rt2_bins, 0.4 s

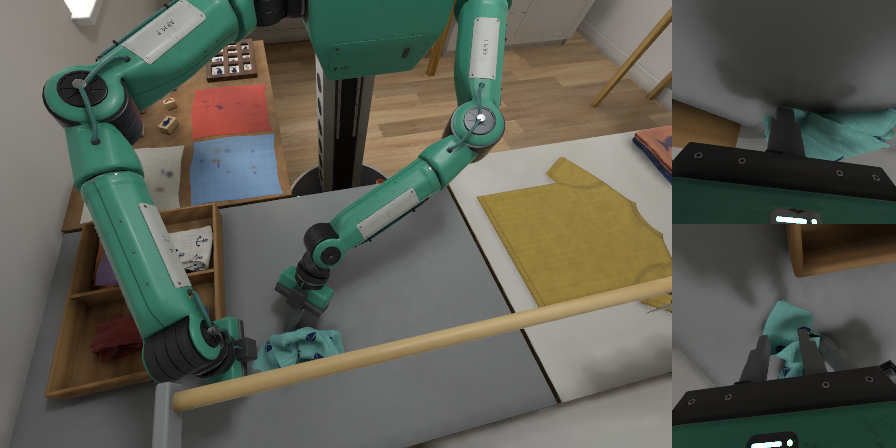R 705 -397 73, 0 25 -97, -100 0 0, 34. L 642 -322 17, 47 -48 -74, 70 71 -2, 0. Base. Camera 826 -283 719, -50 15 -85, 24 97 3

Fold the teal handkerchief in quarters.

0 128 128 128 128 128 128 177 109 139 129 128 128 128 255 128 128 128
